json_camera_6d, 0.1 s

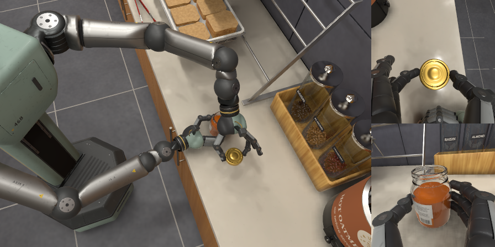R 124 9 1117, 86 -39 32, 50 76 -41, 64, tips 0 -43 145, 23 38 147, 0 38 147, -23 38 147. L 162 101 960, 17 90 40, -97 23 -10, 54, tips 0 40 145, 23 -78 145, 0 -32 146, -23 -79 145. Camera 1902, 1 -47 -88
{"right": {"position": [0.124, 0.009, 1.117], "rotation": [0.085, -0.513, -0.854, 0.497, 0.765, -0.409], "gripper": 0.064, "thumb": [0.000, -0.043, 0.145], "index": [0.023, 0.038, 0.147], "middle": [0.000, 0.038, 0.147], "ring": [-0.023, 0.038, 0.147]}, "left": {"position": [0.162, 0.101, 0.960], "rotation": [0.183, 0.369, -0.911, -0.968, 0.228, -0.102], "gripper": 0.054, "thumb": [0.000, 0.040, 0.145], "index": [0.023, -0.078, 0.145], "middle": [0.000, -0.032, 0.146], "ring": [-0.023, -0.079, 0.145]}}

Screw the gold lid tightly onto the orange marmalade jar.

{"right": {"position": [0.124, 0.009, 1.117], "rotation": [0.085, -0.512, -0.855, 0.497, 0.765, -0.409], "gripper": 0.049, "thumb": [0.000, -0.023, 0.142], "index": [0.023, 0.028, 0.146], "middle": [0.000, 0.026, 0.145], "ring": [-0.023, 0.026, 0.145]}, "left": {"position": [0.147, 0.050, 0.976], "rotation": [0.112, 0.373, -0.921, -0.989, 0.135, -0.065], "gripper": 0.039, "thumb": [0.000, 0.018, 0.141], "index": [0.023, -0.078, 0.145], "middle": [0.000, -0.003, 0.137], "ring": [-0.023, -0.080, 0.145]}}
